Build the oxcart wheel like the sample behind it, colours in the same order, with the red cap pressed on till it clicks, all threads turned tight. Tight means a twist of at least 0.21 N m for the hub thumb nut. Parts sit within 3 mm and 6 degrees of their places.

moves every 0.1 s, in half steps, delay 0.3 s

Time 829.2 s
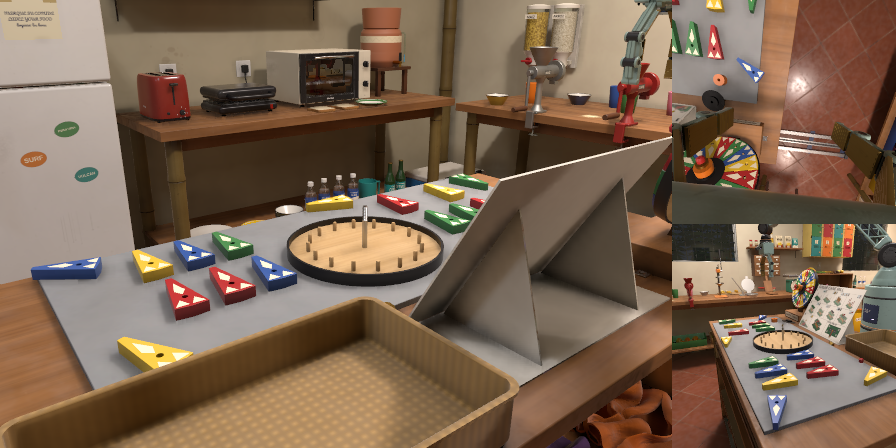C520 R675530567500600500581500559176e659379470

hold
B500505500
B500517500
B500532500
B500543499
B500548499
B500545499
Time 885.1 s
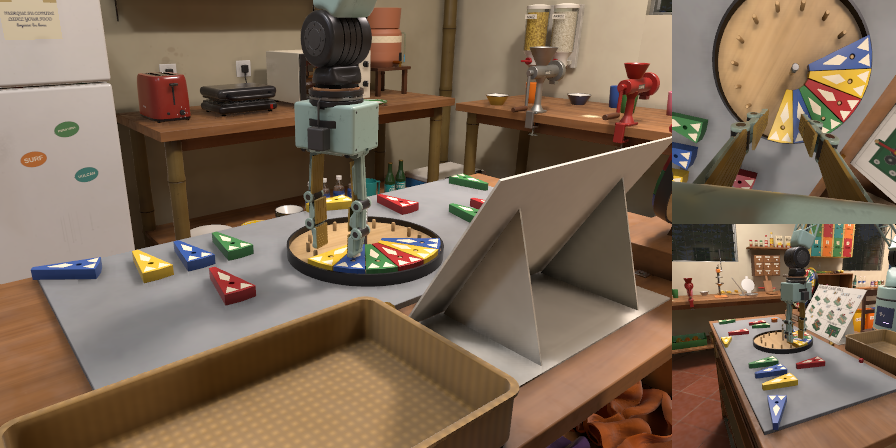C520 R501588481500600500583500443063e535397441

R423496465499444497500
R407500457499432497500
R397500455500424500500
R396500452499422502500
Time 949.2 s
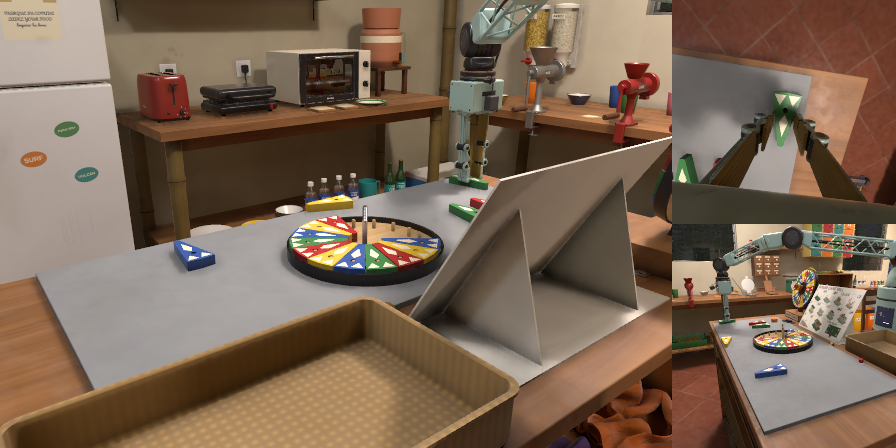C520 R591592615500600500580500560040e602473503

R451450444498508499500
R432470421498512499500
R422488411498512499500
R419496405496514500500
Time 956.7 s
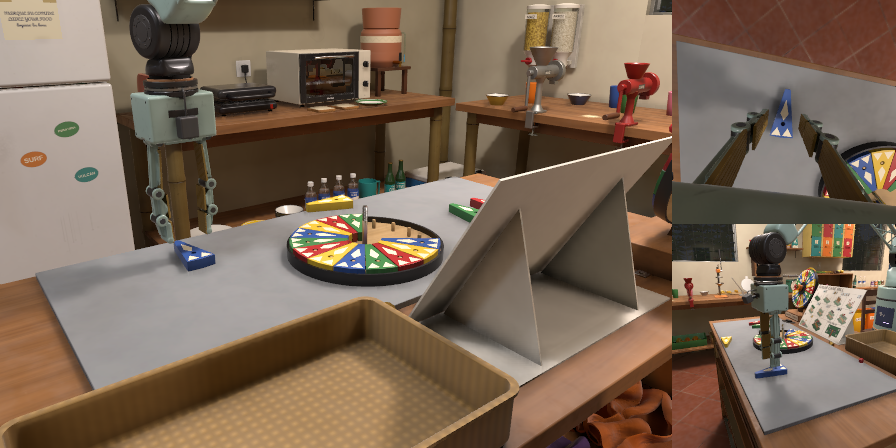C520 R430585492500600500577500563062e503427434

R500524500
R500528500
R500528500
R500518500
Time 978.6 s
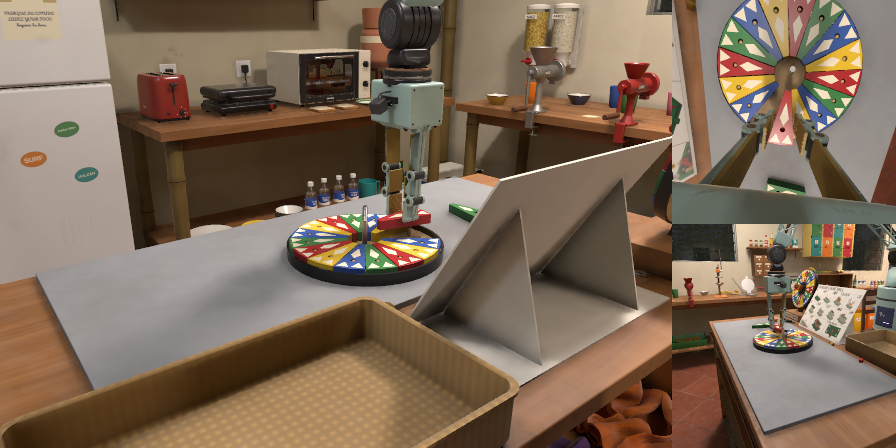C520 R533583512500600500446500584039e560397458

R500516500
R500516500
R500514500
R500510500
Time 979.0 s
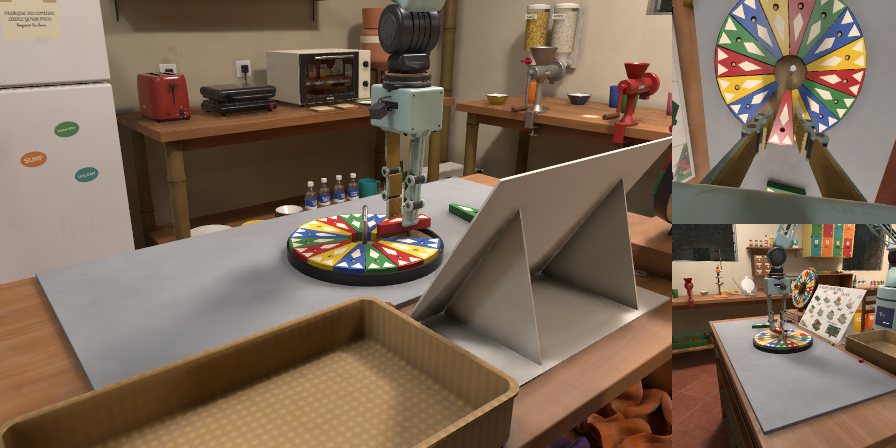C520 R533586512500600500446500584039e560399459

R500506500
hold
hold
hold
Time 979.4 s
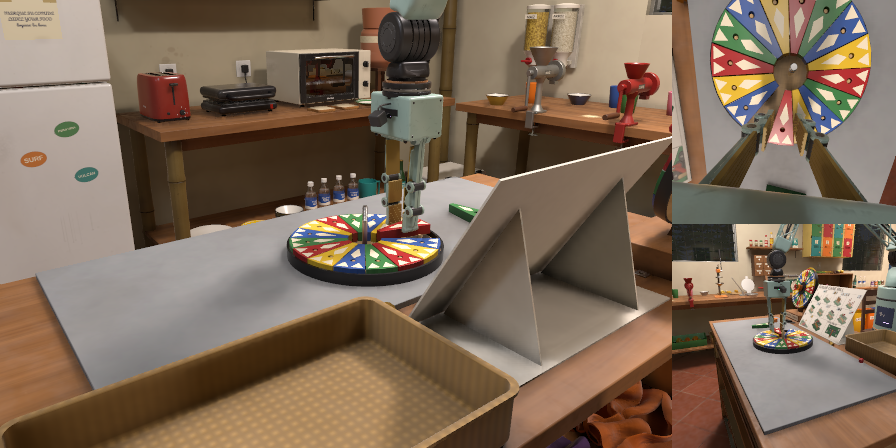C520 R533589512500600500446500584039e559401460

R500500500500500500523
R500500500
hold
hold
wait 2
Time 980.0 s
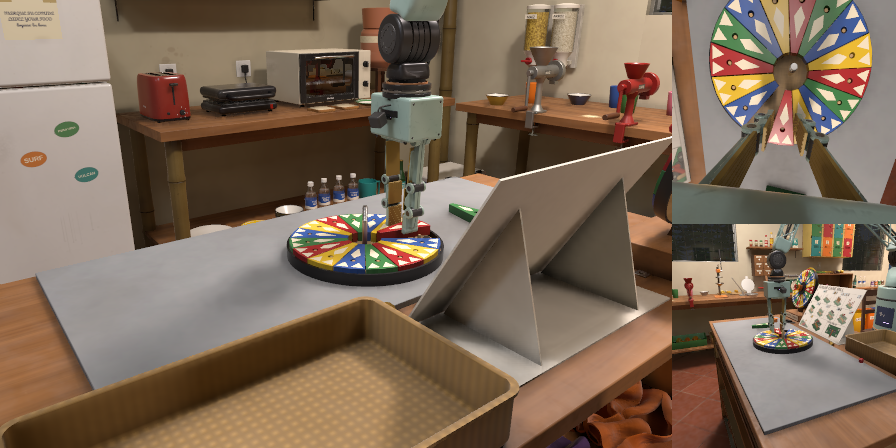C520 R533589512500600500446500584041e559401461

R500498500
R500490500
R500480500
R505466504500506500500
R513462511500514500500
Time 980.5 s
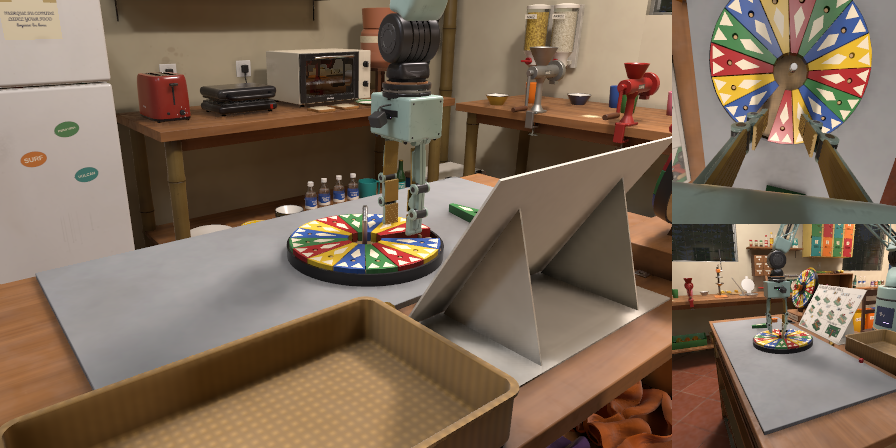C520 R533589512500600500446500584062e559401460

R530472527498530499500
R548490541498548499500
R564500556500564500500
R572500563500574500500
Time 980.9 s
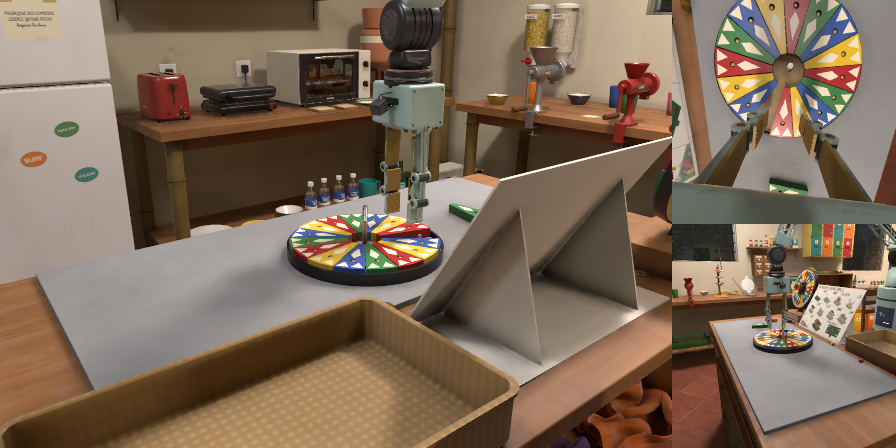C520 R534583513500600501451499587062e561397458

R577500567500578500500
R576502569501578498500
R577500565501576498500
R575500565503576499500
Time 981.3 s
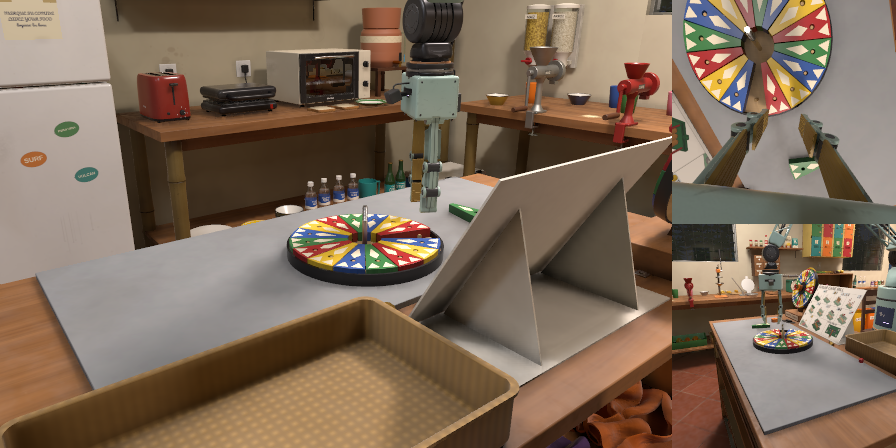C520 R547581524500600500494500600062e571398463

R574502564503574499500
R565502558503568497500
R549510543503552497500
R532520528503534499500
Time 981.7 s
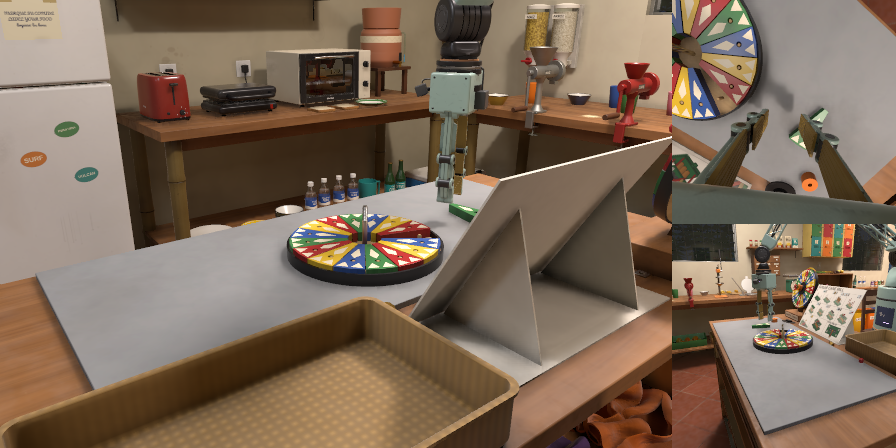C520 R563581538499600499551501586062e583402471

R516520515503516499500
R507516505
R500508500
R500504500501500498500
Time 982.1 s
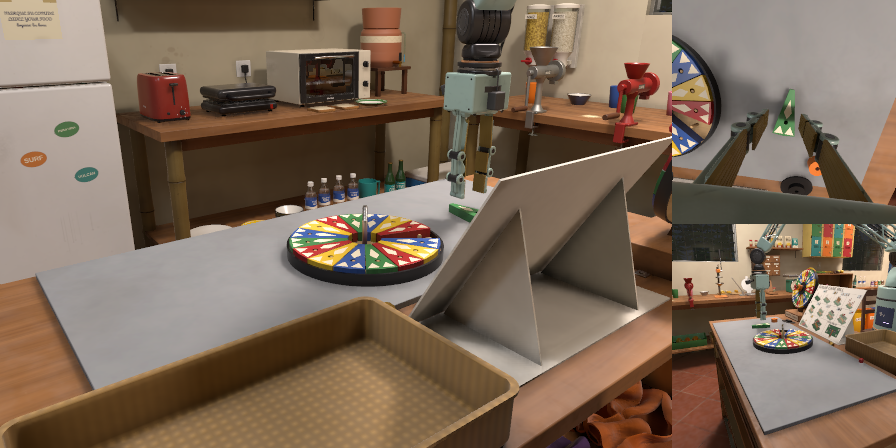C520 R575583548499600499581501558062e591407476

hold
hold
R500502500
R500506500
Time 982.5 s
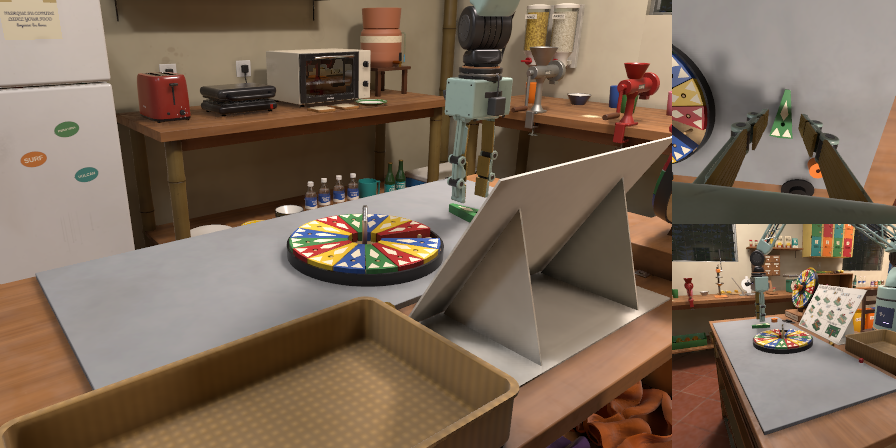C520 R575585549500600500582501557062e591409477

R500516500
R500524500
R500528500
R500526500
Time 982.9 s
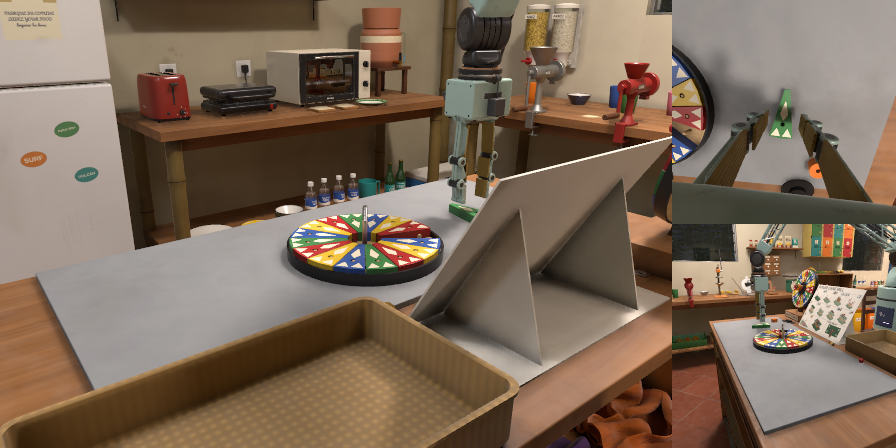C520 R575586549500600500582500557062e590409477

R500518500
R500512500
hold
hold
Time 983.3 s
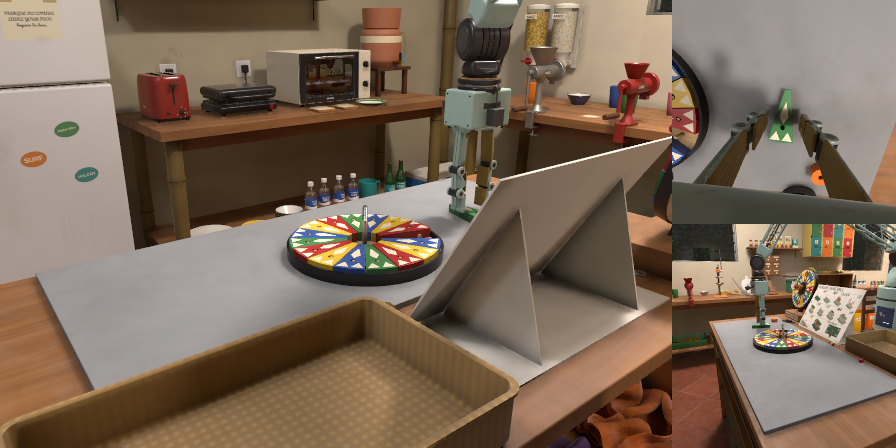C520 R576592549500600499582500557062e590413480

hold
R500500500502500501466
hold
R500500500500500500500
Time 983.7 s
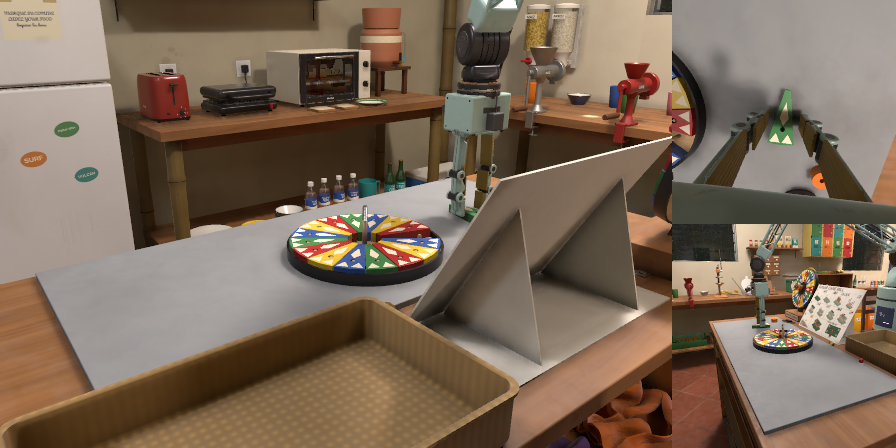C520 R576593549500600500582500557062e590414480

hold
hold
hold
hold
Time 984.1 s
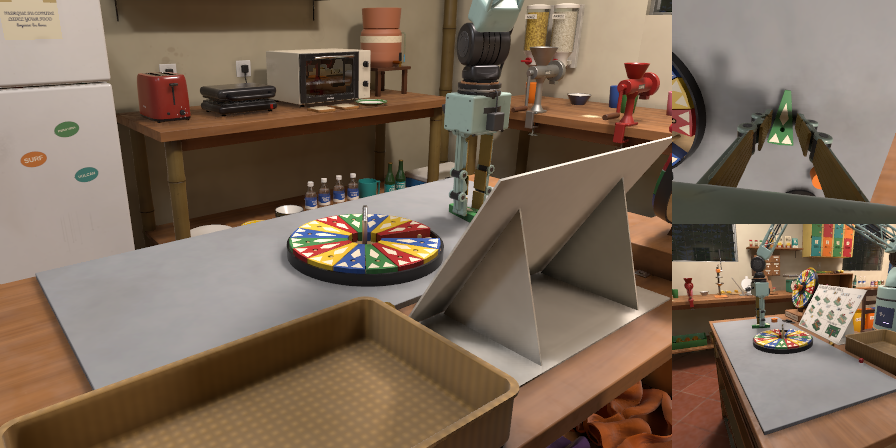C520 R575593549500600500582500557041e590414480

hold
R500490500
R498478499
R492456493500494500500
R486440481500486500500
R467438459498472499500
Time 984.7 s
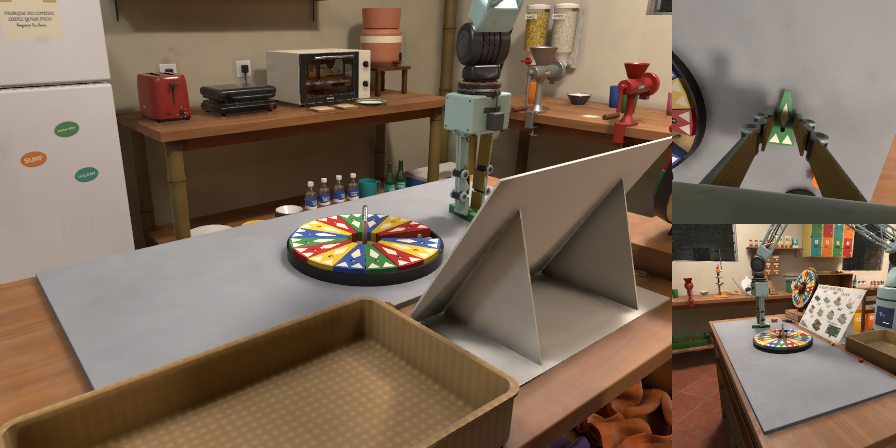C520 R575593549500600500582500557039e590413480

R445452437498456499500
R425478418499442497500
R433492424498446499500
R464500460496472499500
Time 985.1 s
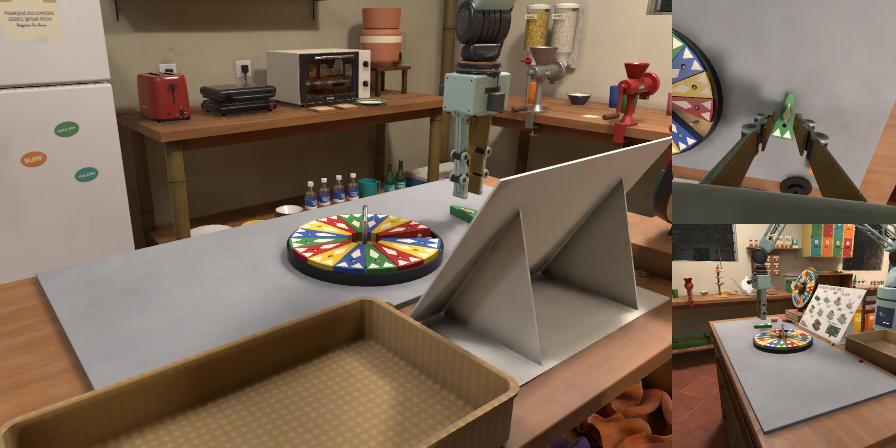C520 R572581544499600501575500566034e588403473

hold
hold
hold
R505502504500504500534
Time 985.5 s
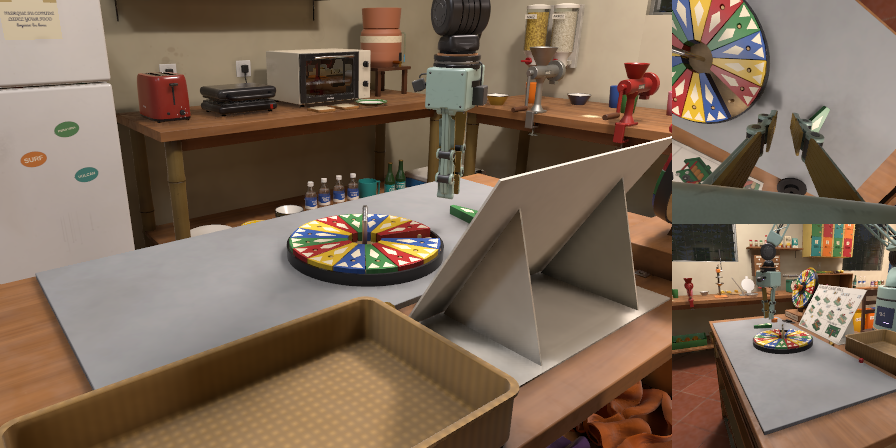C520 R559578531501600502549498587028e579396465

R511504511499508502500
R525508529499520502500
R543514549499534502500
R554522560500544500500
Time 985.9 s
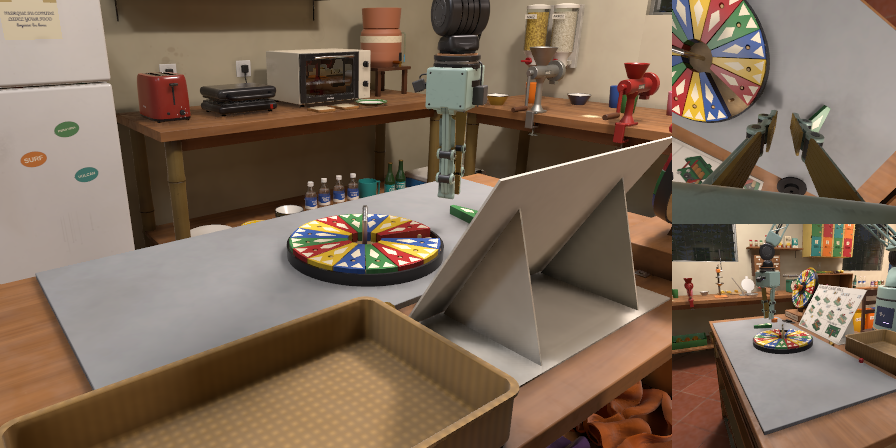C520 R560578531501600500550499587028e580397466

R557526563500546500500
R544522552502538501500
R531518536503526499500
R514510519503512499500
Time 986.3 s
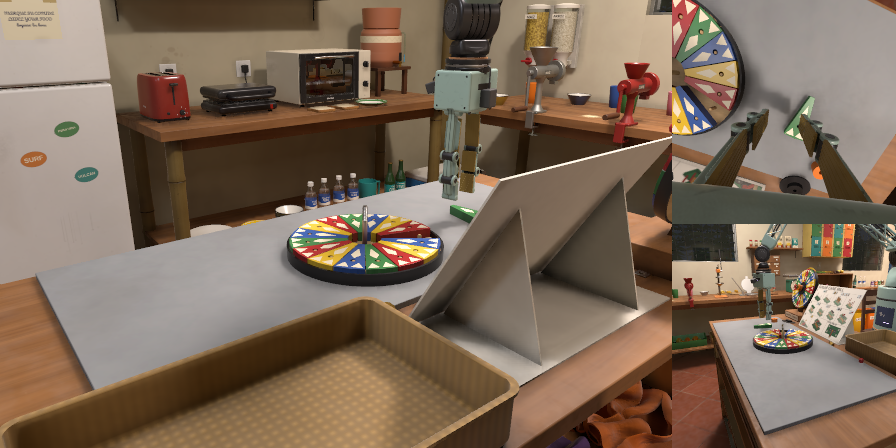C520 R568581540500600499569501573062e586403472

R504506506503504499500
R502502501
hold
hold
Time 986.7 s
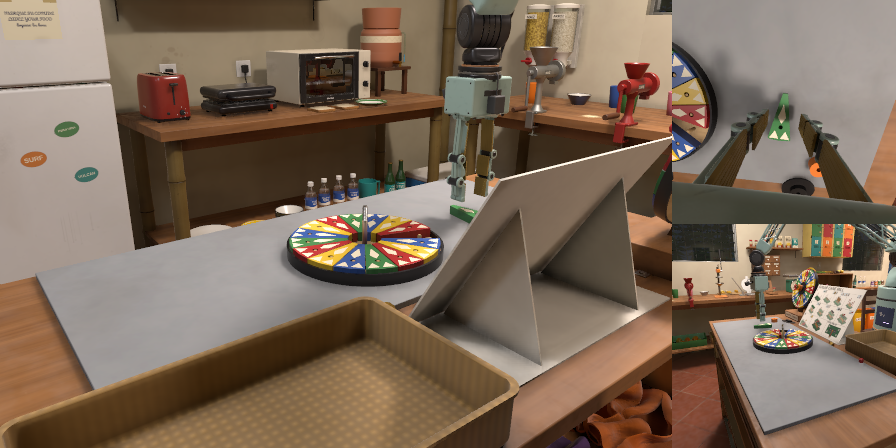C520 R575585549499600498582502557062e591409477

R500500496
R499502491503500499500
R501512487
R502522484
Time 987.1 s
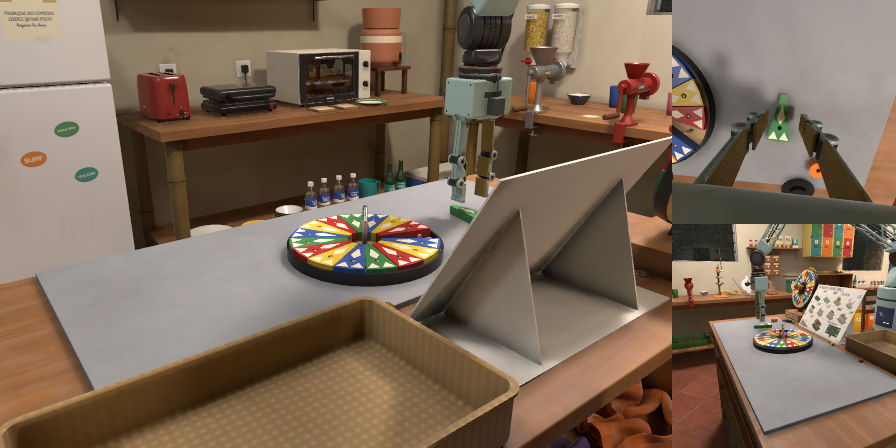C520 R575585549500600500582501557062e590409477

R502530490
R500530496
R498522499
R500512500
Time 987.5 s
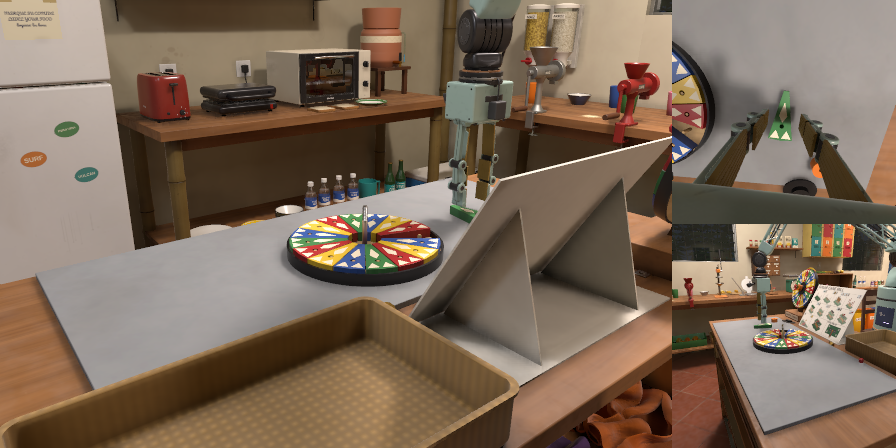C520 R575588546500600501582499557062e590408477

R500506500
hold
hold
R501498498500500500466
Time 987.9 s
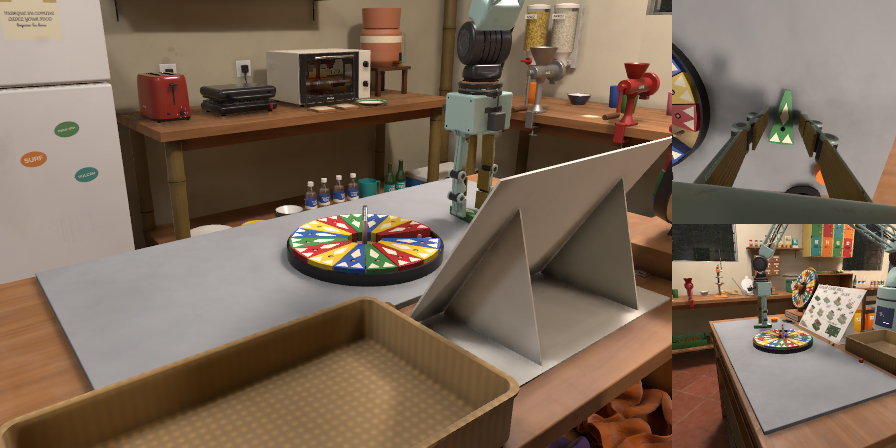C520 R575593546500600501582500557062e589412479

hold
R500500500
hold
hold
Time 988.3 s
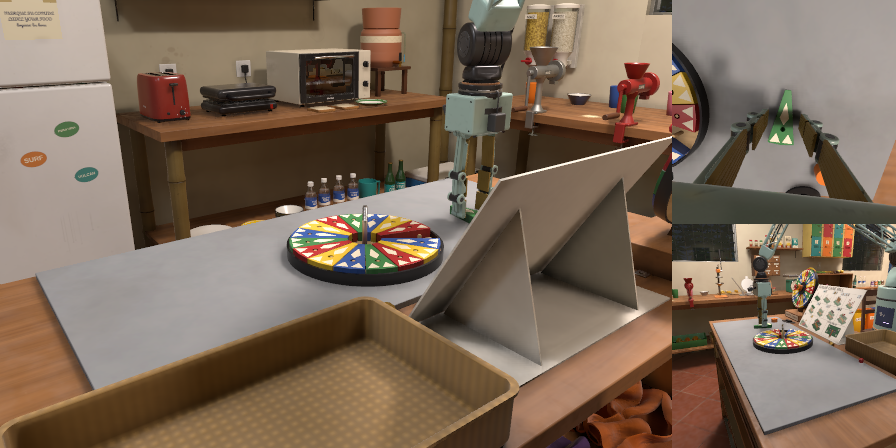C520 R575593546500600501582500557062e589412479

hold
hold
hold
R500492500
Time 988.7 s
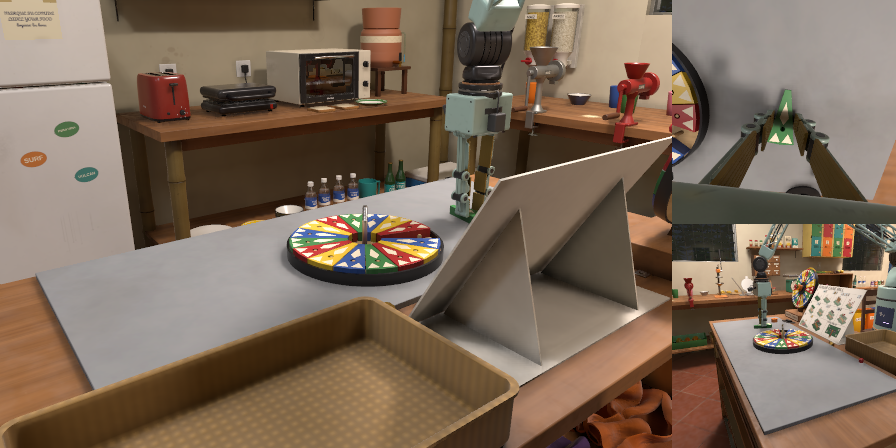C520 R575593546500600501582500557040e589412479

R498480499500498500500
R494456493500494500500
R485438483498488499500
R465438463498472499500
R445454444498456499500
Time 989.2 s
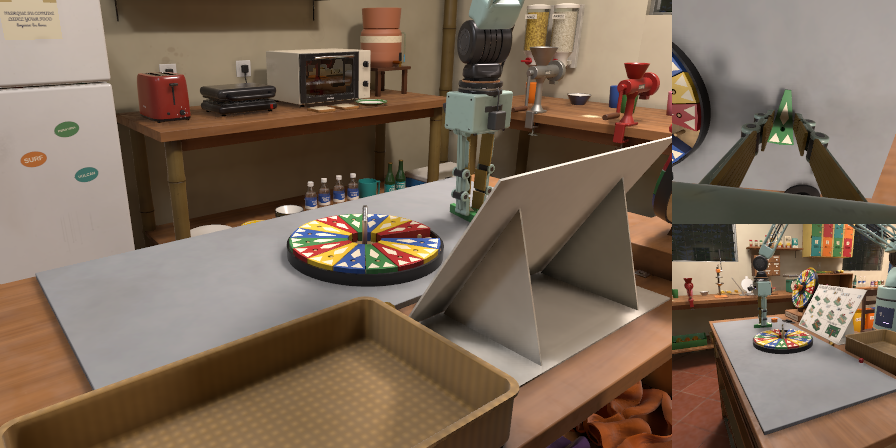C520 R575591546500600501582500557040e589410478

R427476424499442497500
R417490411496432499500
R412500407496428499500
R412500407496428500500
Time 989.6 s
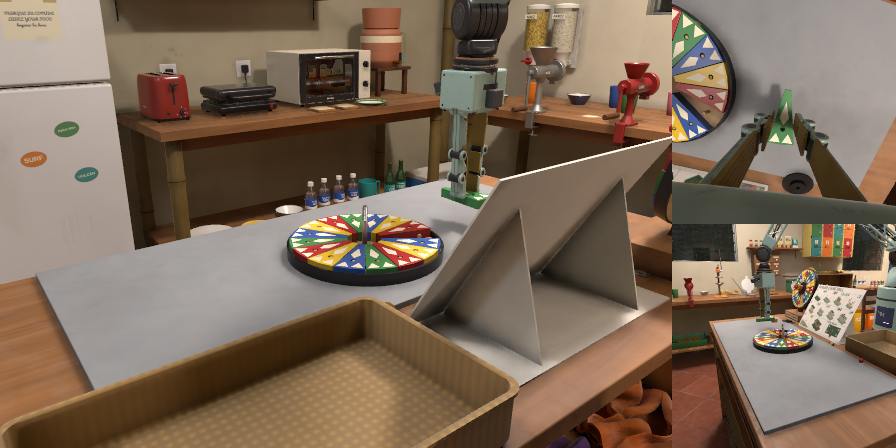C520 R568579538500600501569499573040e586399469

R415500410495432502500
R425500418497438503500
R443502438497452503500
R462504459496468500500
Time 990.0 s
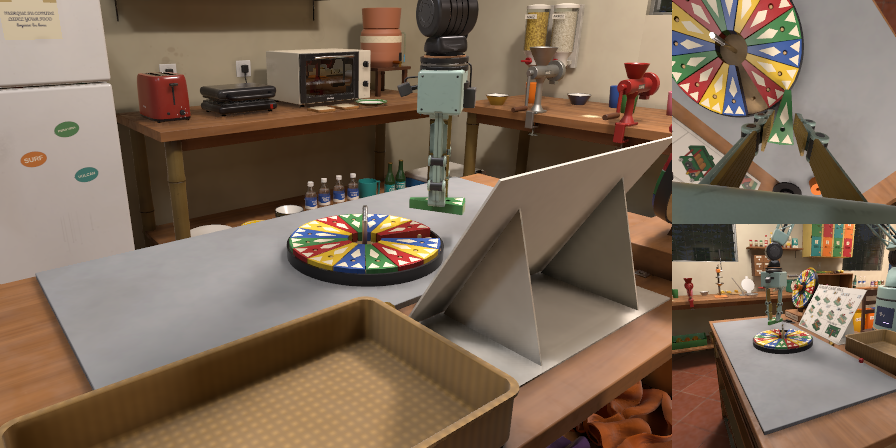C520 R550578518501600502522498598040e571393459

R481514482496484500500
R493524495
R500524500
R502518501
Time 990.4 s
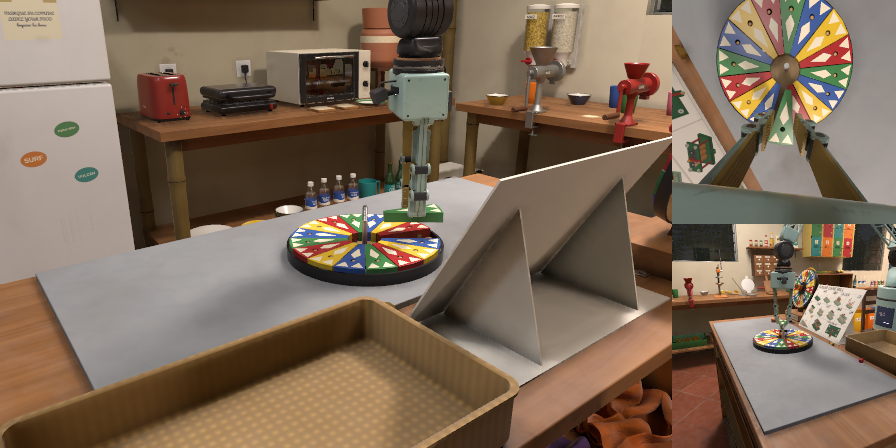C520 R537578504501600502485498599040e562390452

hold
hold
hold
R500500500
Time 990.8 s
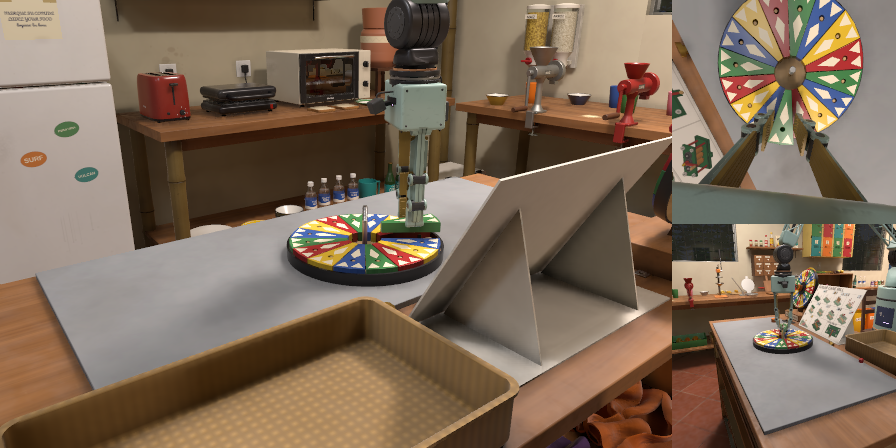C520 R536583503501600500483500599040e560394455

hold
R500502500
R500504500
R499508502
R499512502
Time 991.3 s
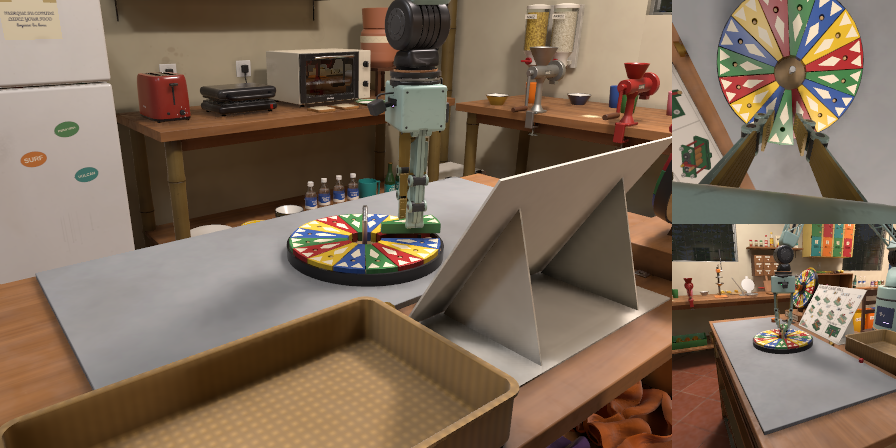C520 R536583503501600500483500599040e560394455

R500516500
R500518500
R500516500
R500514500
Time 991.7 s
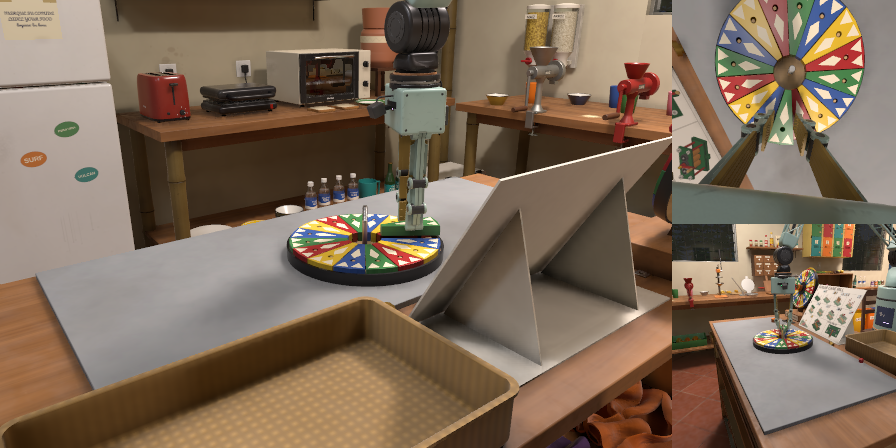C520 R536585504501600500483500599040e560395456

R500508500
R500504500501500503500
hold
hold
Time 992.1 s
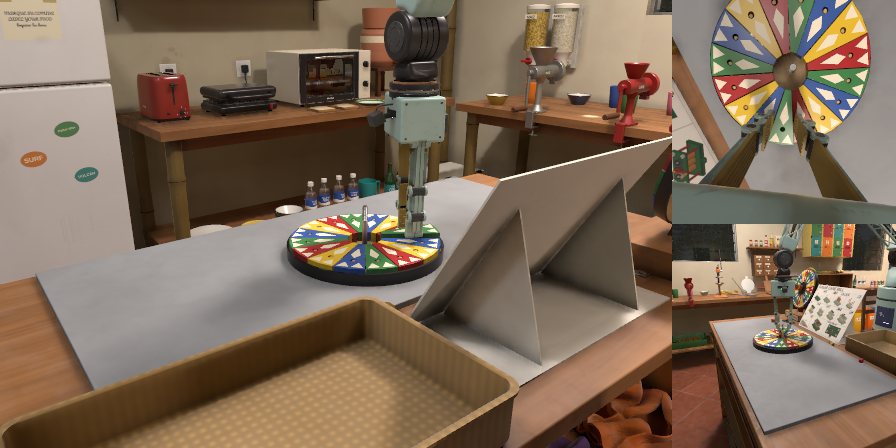C520 R536589504501600500483500599040e559398458

R500500500
hold
R500500500498500499522
hold
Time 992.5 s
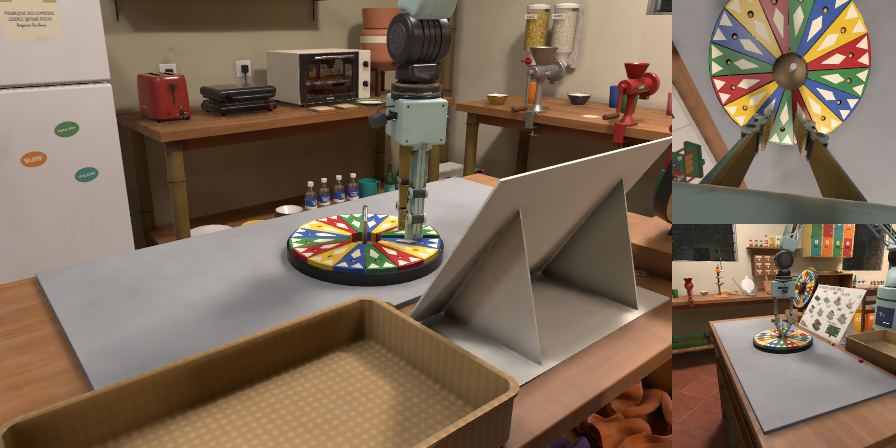C520 R536589504500600501483499599040e559398458

hold
hold
hold
hold
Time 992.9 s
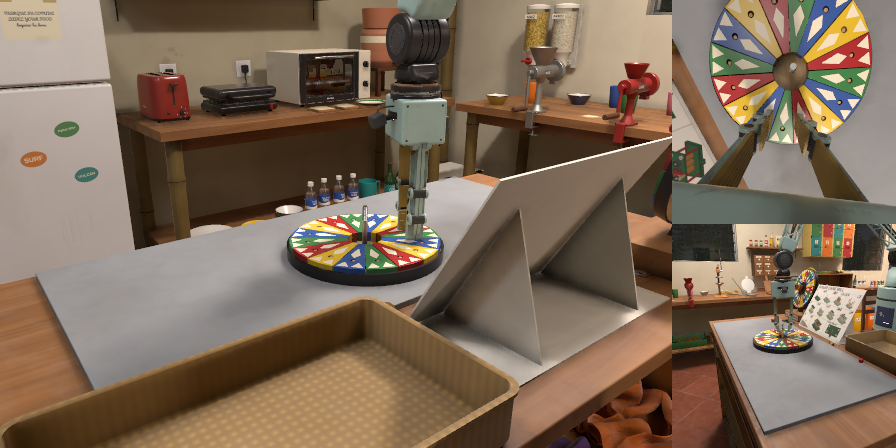C520 R536589504500600500483500599052e559398458

hold
R504494500
R514486501500504500504
R535474503499514497500
R557470508497522497500
R581478508495530496500
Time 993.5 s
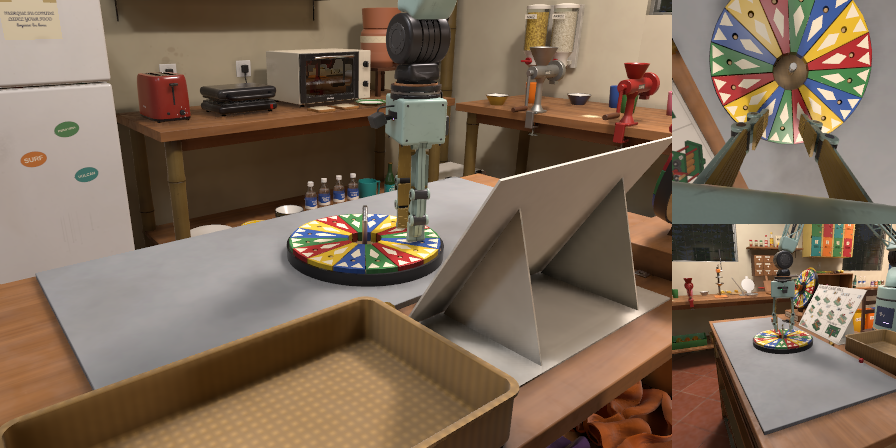C520 R536589504500600500483500599062e560398458

R597490511495536496500
R604498514496538494500
R607500513495538491500
R605502512495538491500
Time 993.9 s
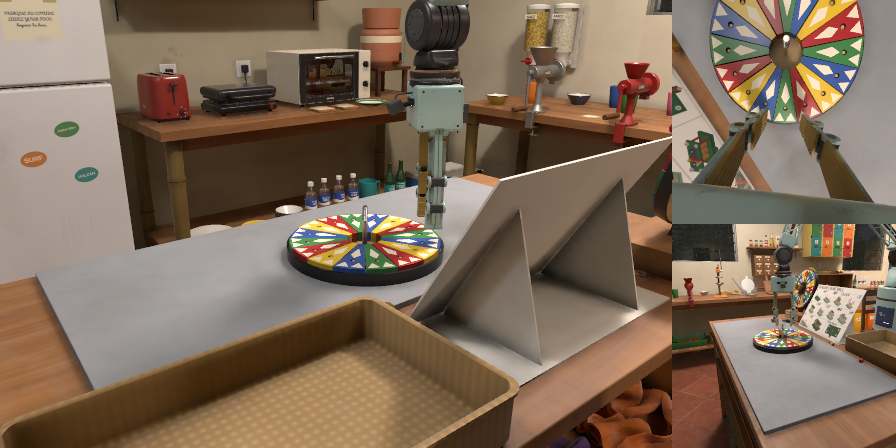C520 R548583505501600498499502600066e568393458

R605502512495540491500
R605500512497540490500
R604500514498538488500
R606500514496538488500
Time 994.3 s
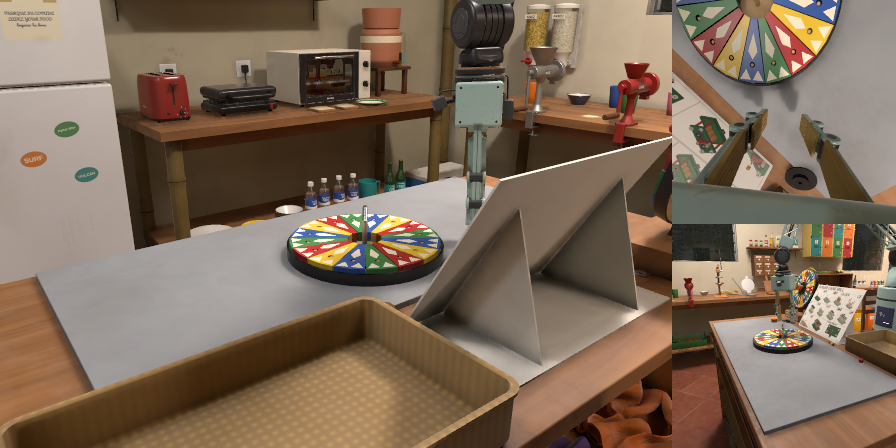C520 R571583508503600494527505596066e583393463

R606500514496538488500
R605502512498538488500
R601502510499536487500
R588510511498532488500
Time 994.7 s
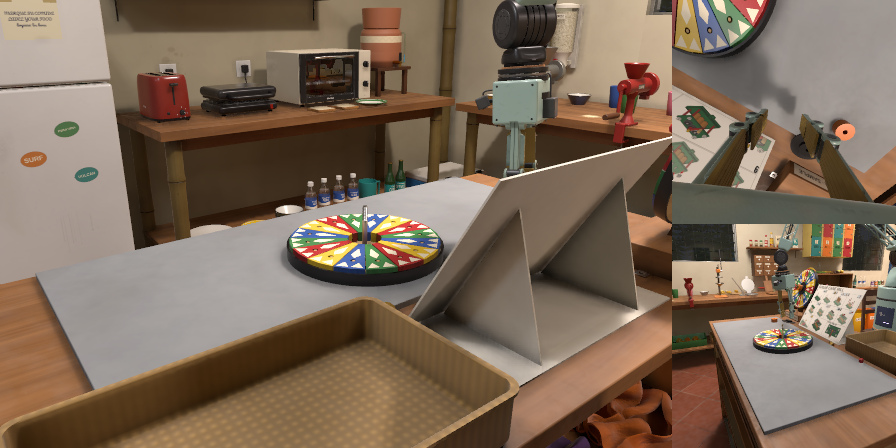C520 R594583510506599490555505583066e597393467

R567518510500526489500
R543520504501516492500
R520514504500506494500
R506506502
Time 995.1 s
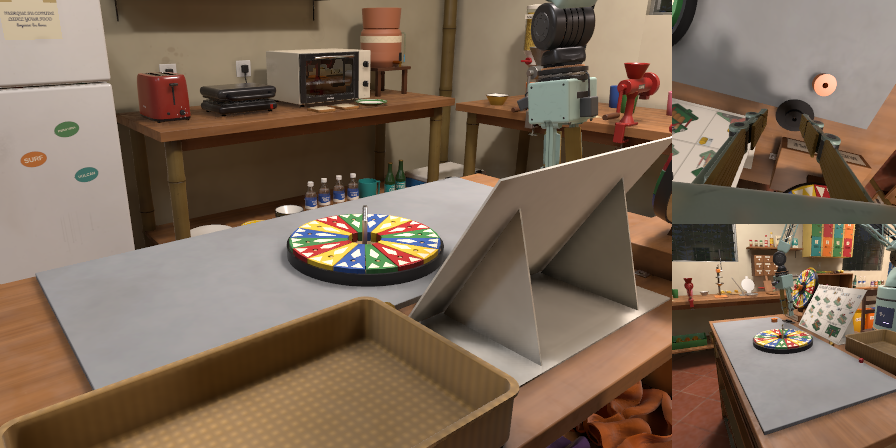C520 R615584513509599486576503565066e611396470

hold
hold
hold
R500502500
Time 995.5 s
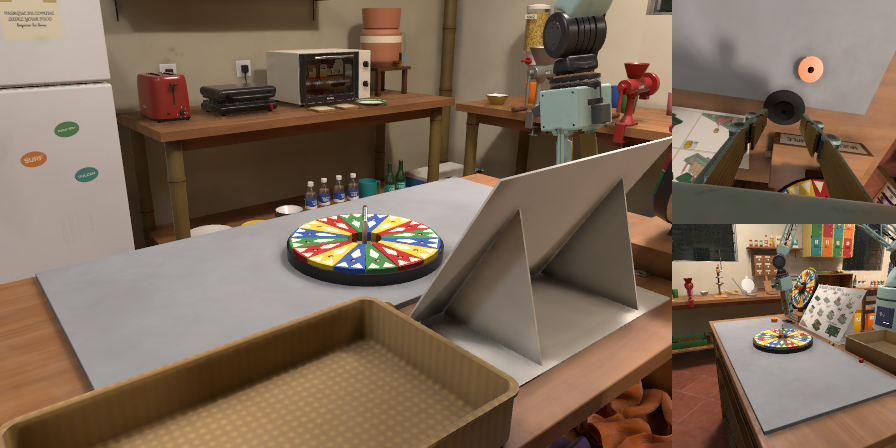C520 R621587514511598484581501559066e614399473

R501504498
R500510496
R500516494
R500522494
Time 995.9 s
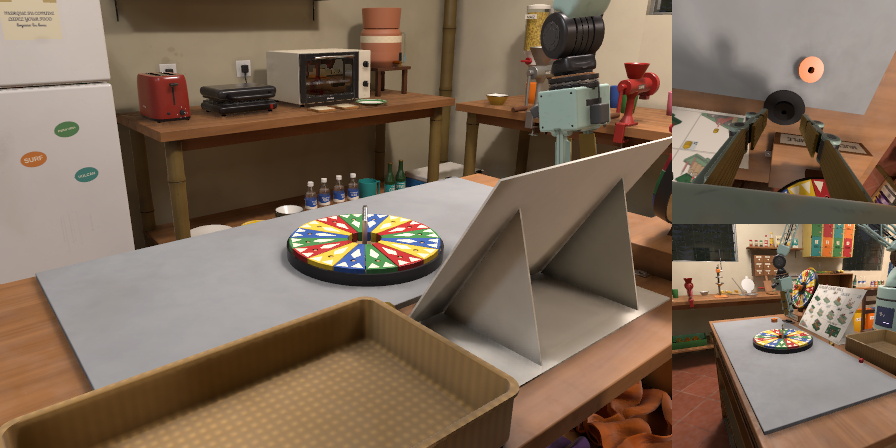C520 R621587514511598485580500559066e613399473

R502526494
R502528494
R503524497
R503516497
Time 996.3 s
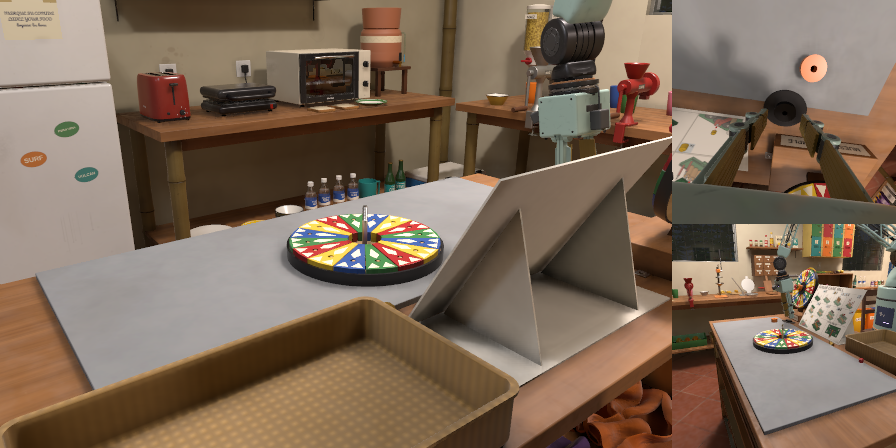C520 R621590513511598485580500559066e613401474

R501508498
hold
hold
R500500500500500500468
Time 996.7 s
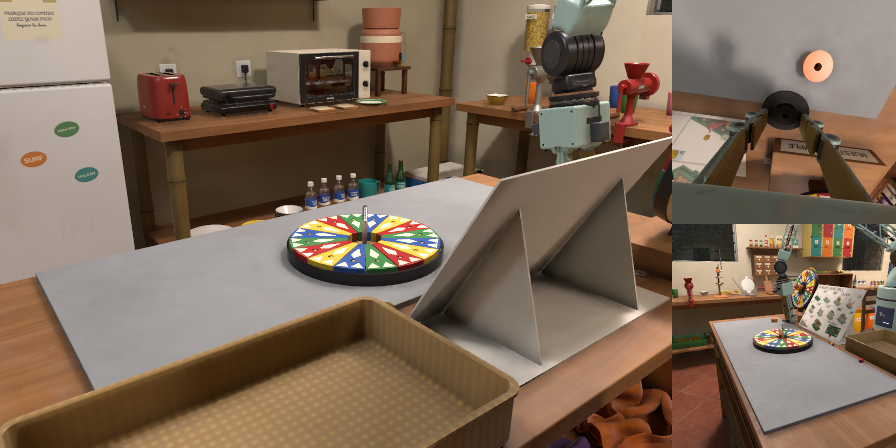C520 R622595512511598485580500559066e614404477

hold
hold
hold
hold
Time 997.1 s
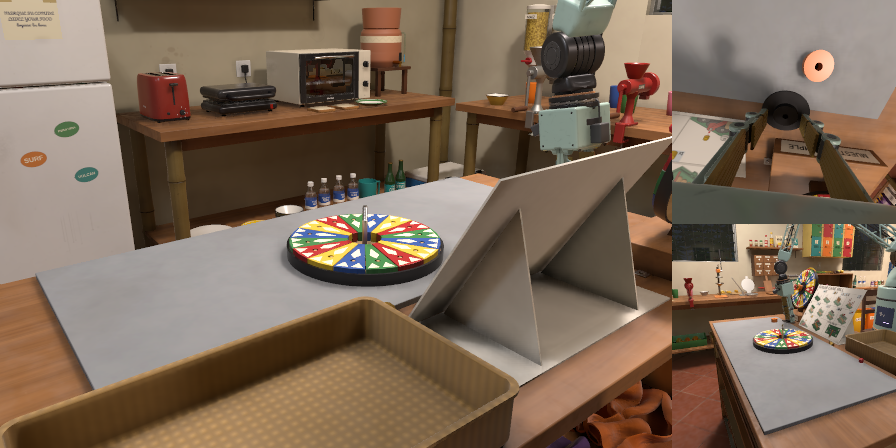C520 R622595512511598485580500559065e614404477

hold
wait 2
R496494499
R487486499
R465468497498500499500
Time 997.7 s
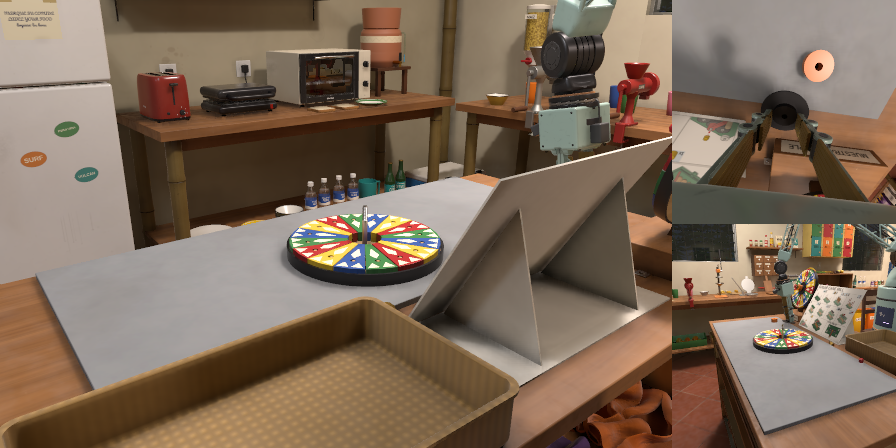C520 R622595512511598485580500559047e614404477

R442450494
R419438492497500497500
R403436489495500496500
R394438490494500498500
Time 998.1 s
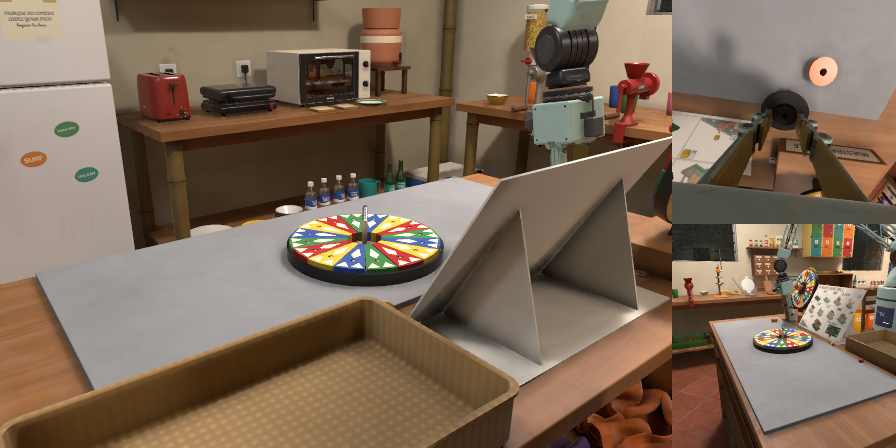C520 R617591511512598484580500559047e611402475

R395438488494500500500
R395440488494502500500
R394448490494502500500
R394466490494500500500
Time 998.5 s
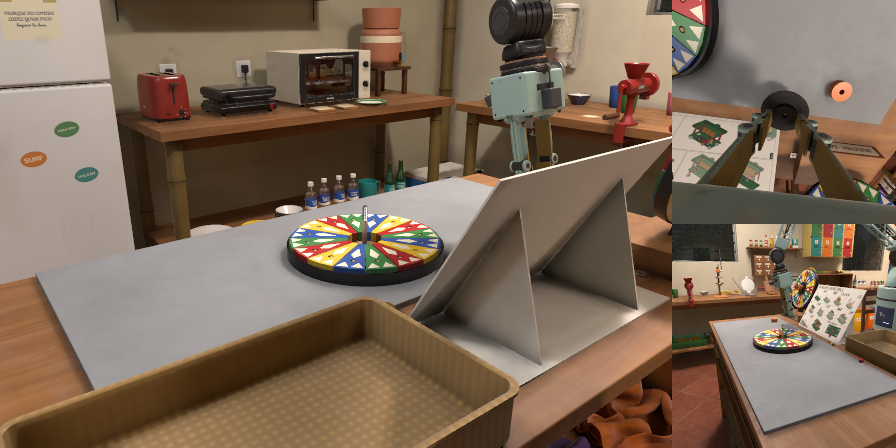C520 R596577509515597482580498560047e596394467

R394482490494500500500
R394494490494500498500
R394498490
R394500490496502500500
